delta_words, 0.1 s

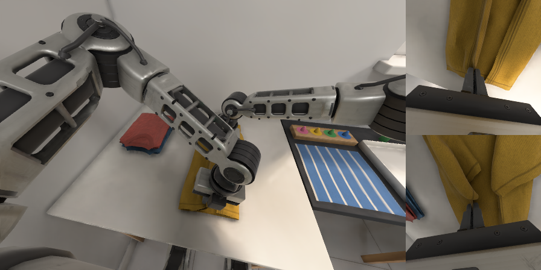R 36 403 328, -25 97 5, 95 26 -18, 2. L 13 402 145, -25 97 4, 95 25 -18, 4. Base. Camera 438, 0 70 71, 100 0 0

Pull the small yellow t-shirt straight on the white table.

R right 2 down 3 tipleft 1 close 2 L right 3 down 4 tipleft 1 open 3 B500500500
